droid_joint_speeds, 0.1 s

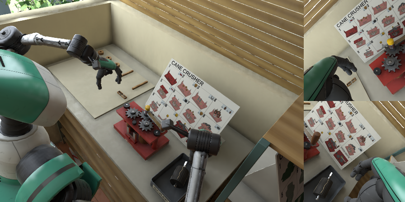R joints 127 97 -84 120 95 -83 15, 430 -376 259, -1 0 -100, 98 18 -1, 44, tips 15 17 124, 23 76 126, 6 77 126, -10 40 66, -21 39 59. L joints 124 50 -84 123 83 -84 64, 461 86 257, -1 -1 -100, -98 19 0, 70, tips 15 -4 124, 24 -90 126, 7 -89 125, -10 -40 66, -21 -39 60. Torso joints 180. Base. Camera 9 -489 846, 59 44 -68, 66 -74 9

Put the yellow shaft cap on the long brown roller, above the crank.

[0.00, 0.01, 0.00, 0.01, 0.00, 0.00, 0.00, 0.54, 0.000, 0.000, 0.000, 0.000, 0.000, 0.000, 0.000, 0.000, 0.000, 0.000, 0.000, 0.000, 0.000, 0.000, 0.000, 0.07, 0.72, 0.21, 0.38, 0.22, -0.25, -0.10, 0.27, 0.000, 0.000, 0.000, 0.000, 0.000, 0.000, 0.000, 0.000, 0.000, 0.000, 0.000, 0.000, 0.000, 0.000, 0.000, 0.000, 0.000, 0.000, 0.00]
